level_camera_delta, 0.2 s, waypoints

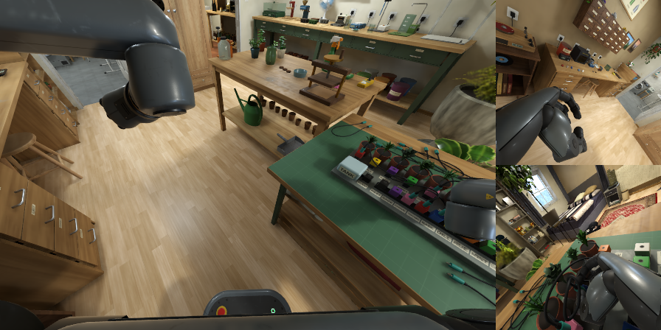R 668 452 272, 37 44 82, 84 22 -49, 0, tips 14 37 106, 25 56 109, 6 45 64, -14 43 57. L -254 183 371, -21 40 89, 90 -27 33, 5, tips 17 -31 108, 25 -61 109, 6 -44 75, -13 -40 66. Base. Head -1 47. Camera 527, 0 74 68, 100 0 0

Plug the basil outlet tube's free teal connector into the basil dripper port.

R501509496500500500500t509527482i498476479m500500499r500500499 L501499500500500500499t500500500i501500500m500500500r500500500 B500500500
